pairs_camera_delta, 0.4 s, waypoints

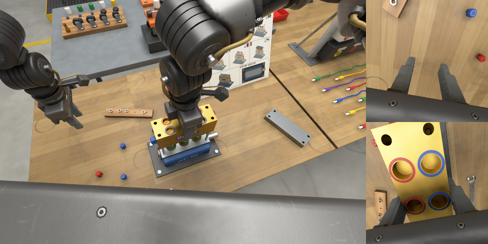R 3 10 490, -1 49 87, 35 82 -46, 58. L -342 -8 557, 0 49 87, 35 82 -46, 39. Base. Head 3 60. Camera 619, 0 -50 -87

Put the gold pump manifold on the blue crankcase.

R: position x=+1 y=+4 z=+5 grip=-10 | L: position x=+0 y=+0 z=-1 rotation rx=+0.1 ry=+0.0 rz=+0.0 grip=-1 | base forward=+0 left=+0 turn_left=+0.0
